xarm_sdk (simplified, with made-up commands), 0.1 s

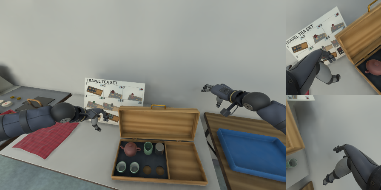R 651 -360 263, 57 -15 -81, 74 53 42, 96, tips 15 -12 123, 23 106 124, 6 106 125, -10 40 66, -21 39 60. L 501 241 172, 0 -18 -98, -99 16 -3, 50, tips 15 -14 124, 24 -79 125, 7 -79 125, -10 -41 66, -21 -39 60. Base. Camera 138 5 636, 81 4 -59, 5 -100 0
right.set_servo_cartesian([651.0, -360.1, 262.6, 152.6, 24.3, 113.4])
right.set_gripper_position(850)
right.move_thumb(15.1, -12.3, 123.0)
right.move_index(23.2, 105.6, 124.3)
right.move_middle(5.9, 106.3, 125.3)
right.move_ring(-10.1, 39.9, 66.3)
right.move_little(-21.0, 38.8, 59.6)
left.set_servo_cartesian([500.6, 241.1, 171.7, -178.3, -10.0, -99.7])
left.set_gripper_position(442)
left.move_thumb(15.1, -14.3, 124.4)
left.move_index(23.5, -79.2, 125.5)
left.move_middle(6.6, -79.4, 124.9)
left.move_ring(-9.8, -40.5, 65.8)
left.move_little(-21.1, -39.5, 59.7)
base.move(0.0, 0.0, 0.0)

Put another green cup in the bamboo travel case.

right.set_servo_cartesian([612.8, -387.2, 198.7, 165.4, 11.6, 108.7])
right.move_thumb(14.9, -12.0, 123.1)
right.move_middle(5.4, 106.3, 125.3)
right.move_ring(-10.3, 40.0, 66.7)
right.move_little(-20.6, 38.8, 59.3)
left.set_servo_cartesian([500.5, 240.8, 171.9, -178.3, -10.0, -99.7])
left.move_thumb(15.1, -14.4, 124.4)
left.move_index(23.5, -79.3, 125.5)
left.move_middle(6.5, -79.4, 124.9)
left.move_little(-20.9, -39.5, 59.8)
base.move(0.2, 0.0, 0.0)
